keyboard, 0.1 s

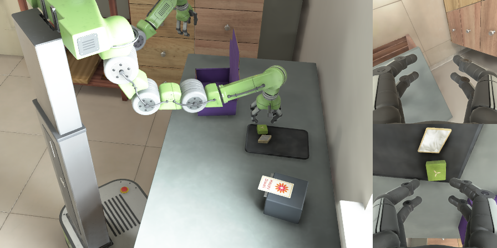R 313 1140 1335, 0 97 24, -100 -1 3, 51, tips 18 -34 147, 18 34 147, -18 34 146, -18 -34 146. L 1 1055 1943, 18 93 32, 47 -37 80, 62, tips 18 39 147, 18 -39 146, -18 -39 146, -18 39 146. Base. Camera 1208, -1 66 75, 100 1 0

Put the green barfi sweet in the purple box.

R> a1 f4 q1
